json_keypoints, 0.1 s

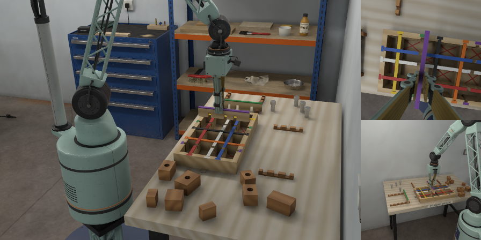R 415 -351 976, 3 1 -100, -90 -43 -3, 11. Base. Camera -787 -1360 1682, 62 65 -44, 71 -71 -4
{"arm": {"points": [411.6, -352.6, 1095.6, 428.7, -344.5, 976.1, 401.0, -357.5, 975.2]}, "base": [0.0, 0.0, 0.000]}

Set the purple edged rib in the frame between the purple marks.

{"arm": {"points": [355.0, -379.2, 1095.2, 364.1, -374.9, 975.2, 345.8, -383.5, 975.3]}, "base": [0.0, 0.1, 0.000]}
